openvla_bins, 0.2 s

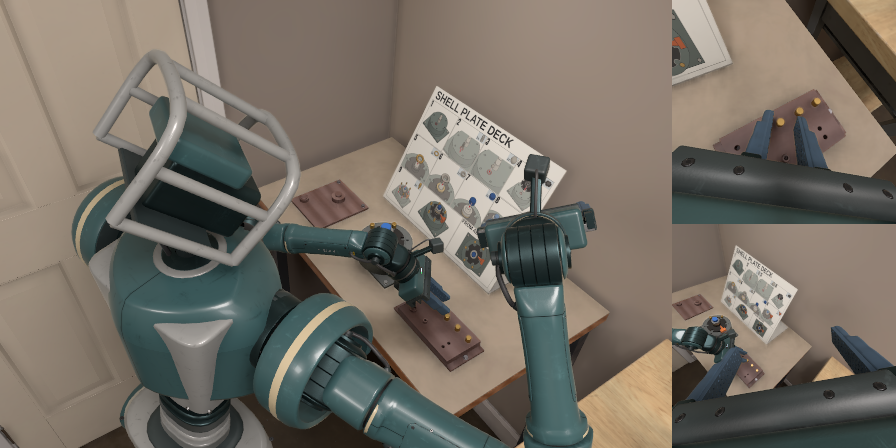R 276 -7 787, 33 -19 93, 91 -19 -36, 110. L 232 170 1227, 69 60 41, -16 67 -73, 27. Base. Camera 1037, -1 -73 -68

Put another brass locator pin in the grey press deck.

128 128 128 128 128 128 255 129 129 129 128 128 128 62 128 128 128
